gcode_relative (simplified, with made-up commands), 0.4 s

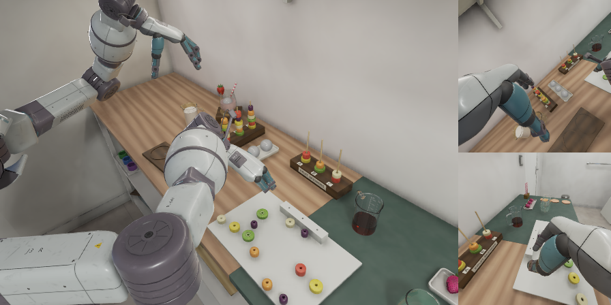R 843 -68 120, 47 12 -88, 24 -97 0, 15, tips 21 33 154, 23 83 155, 9 54 93. L 689 273 398, 0 0 -100, -100 0 0, 119, tips 21 14 152, 30 -130 154, 6 -130 154. Base. Camera 584 -699 756, 19 78 -60, 94 -32 -11

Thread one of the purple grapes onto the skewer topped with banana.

T1 G91 G1 X-71.9 Y-41.4 Z-30.8 A0.0 B0.0 C0.0 S14.5
